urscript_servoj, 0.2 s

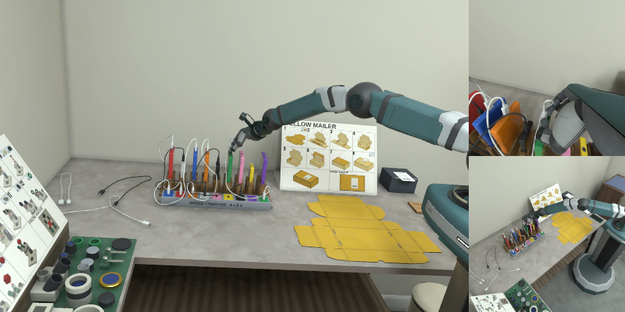R joints 54 76 45 13 54, 579 -646 183, 59 1 -81, -7 -100 -6, 1, tips 18 35 107, 18 59 108, 7 45 62. Torso joints 767. Base. Camera 695 742 707, -9 -93 -37, -99 6 10
servoj([0.9375, 1.3223, 0.7774, 0.2210, 0.9338])
rq_move(251)
set_thumb([0.018, 0.035, 0.107])
set_index([0.018, 0.059, 0.108])
set_middle([0.007, 0.045, 0.062])
set_torso([0.767])
set_base([0.000, 0.000, 0.0000])

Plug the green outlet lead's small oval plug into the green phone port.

servoj([0.9378, 1.3261, 0.7474, 0.2830, 0.9855])
rq_move(255)
set_thumb([0.019, 0.048, 0.100])
set_index([0.020, 0.047, 0.102])
set_middle([0.007, 0.045, 0.063])
set_base([0.000, 0.000, 0.0004])
